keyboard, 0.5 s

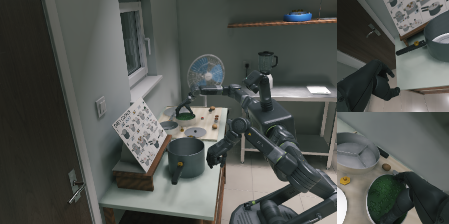R 68 831 1943, 7 100 -2, -93 8 37, 96, tips 15 -16 121, 21 110 122, 4 110 123, -13 111 120, -28 108 99. L 168 708 1049, 0 100 0, 99 0 11, 19, tips 15 -23 125, 15 -70 125, 6 -43 75, -10 -40 66, -22 -39 60. Base. Camera 911, -3 38 92, 100 7 0

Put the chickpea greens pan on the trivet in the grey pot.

R> f11 s1
